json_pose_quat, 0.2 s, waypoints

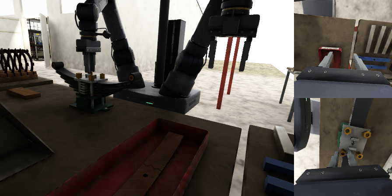R 391 -121 154, 0 0 -100, 96 28 0, 27. L 392 414 222, 0 0 -100, -1 100 0, 66. Base. Camera 914 484 258, -82 -49 -28, -53 85 5
{"right": {"position": [0.391, -0.121, 0.154], "rotation": [0.002, -0.601, -0.799, 0.001], "gripper": 0.027}, "left": {"position": [0.392, 0.414, 0.222], "rotation": [0.000, -0.005, 1.000, -0.001], "gripper": 0.066}, "base": [0.000, 0.000, 0.000]}

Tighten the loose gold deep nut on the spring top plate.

{"right": {"position": [0.392, -0.121, 0.153], "rotation": [0.005, -0.358, -0.934, 0.000]}, "left": {"position": [0.393, 0.415, 0.222]}}
